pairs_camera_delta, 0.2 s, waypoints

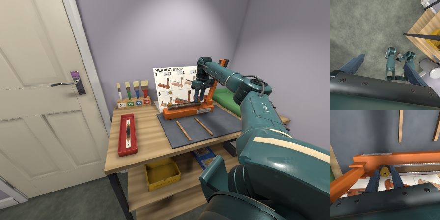R 212 -67 693, 0 87 49, -88 23 -42, 32. L -394 178 19, 0 87 49, 74 -33 58, 110. Base. Head -42 29. Camera 384, 0 -87 -49

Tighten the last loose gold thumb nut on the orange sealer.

R: position x=+1 y=+0 z=+0 rotation rx=+0.0 ry=-22.6 rz=-12.8 | L: position x=+0 y=+0 z=+0 | base forward=+0 left=+0 turn_left=+0.0
